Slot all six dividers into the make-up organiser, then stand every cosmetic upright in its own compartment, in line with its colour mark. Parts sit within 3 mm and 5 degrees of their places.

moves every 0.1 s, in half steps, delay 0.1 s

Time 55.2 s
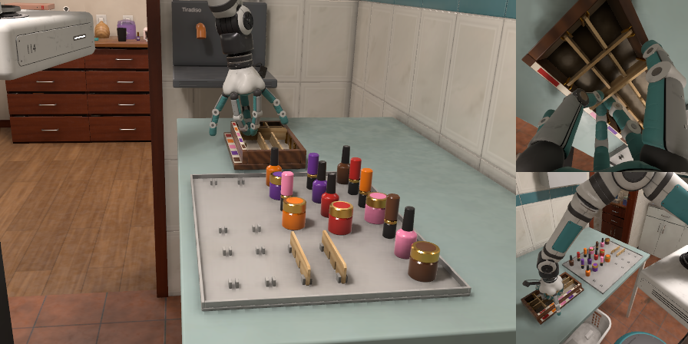C519 R499587570517599499511497401001t500491647i589471645m505506649r494507647l411471645e445445523

R498508499500500498500
R496506499
R496502499501500498500
hold
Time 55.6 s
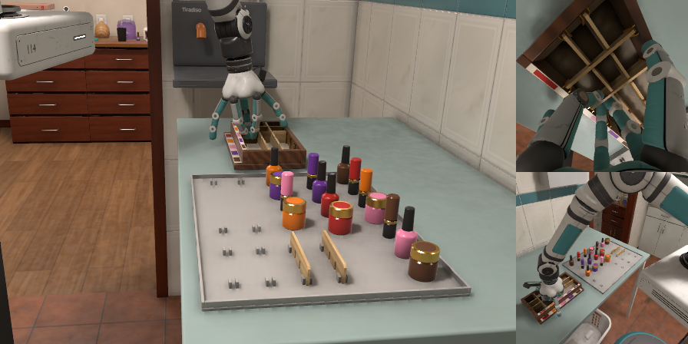C519 R499589571517598499511497401001t500491647i589471645m505506649r494507647l411471645e445447524

hold
R499498496t500508496m493489492r505494496
Rt500503499m497496498r502498499
R500496498t500499500m500500499r500501500
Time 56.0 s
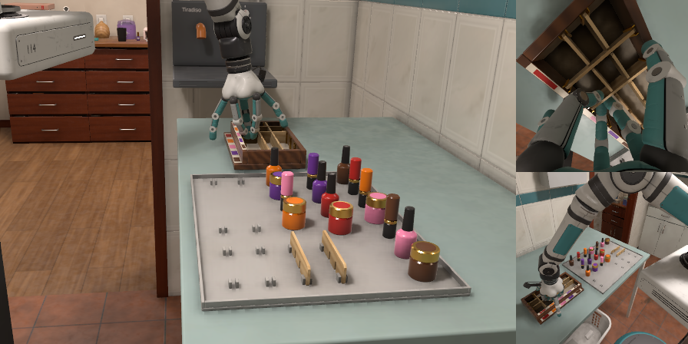C519 R499589570518598499511497401002t500491647i589471645m506506649r494507647l411471645e445447524

R500492498m501501499
R500484498t500499499r500501499
R497472497m500501498r499501499
R499450486500498500500t500497500i502499499m501503499r498502500l498499499
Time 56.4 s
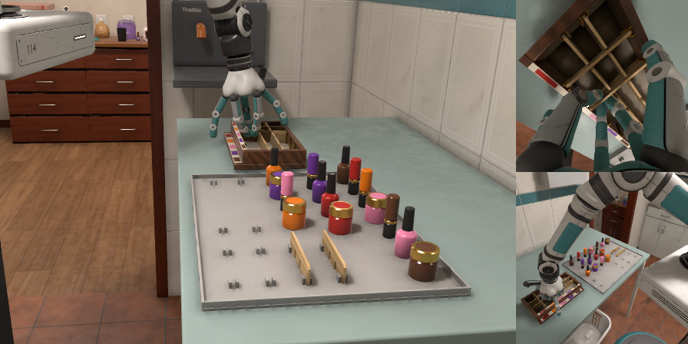C519 R499587570518598499511497401006t500489647i589471645m507507649r493508647l411471645e445446523

R503434470500494500500t500496500i509497495m502505499r498503500l491497495
R507444436500486500500i516495491m502504499r499502500l487496493
R512462406500480500500t500499499i516495490m501502499l483494490
R515478391500474502500i513496490l486495491
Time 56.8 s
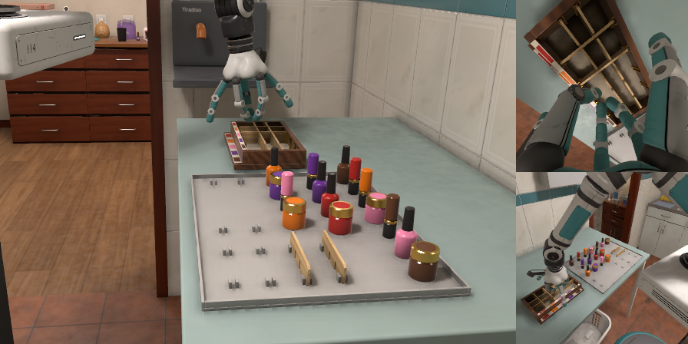C519 R500575561518598501518498402013t500485647i601467639m509511647r491510646l401468640e442436516

R514486388500472502500t500501500i509497493r501501500l490497492
R514492388500470500500i506498495
R514494388498468500500l496499496
R514496388498466500500l496499496
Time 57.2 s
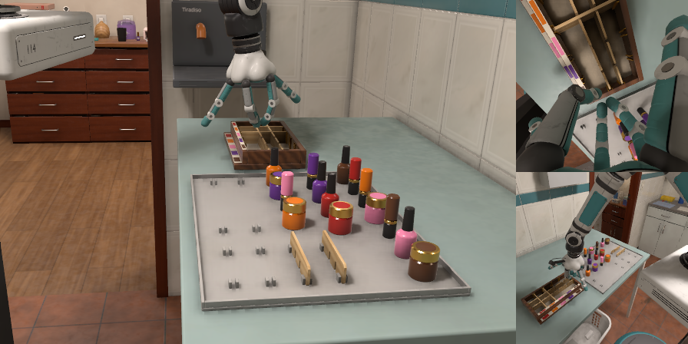C519 R504573537517598505539498408012t500486647i612464630m509511647r492511646l391465633e444428503

R514498388500464502500i501500499
R514498388500462502500
R516498387498462500500
R514498388498462500500
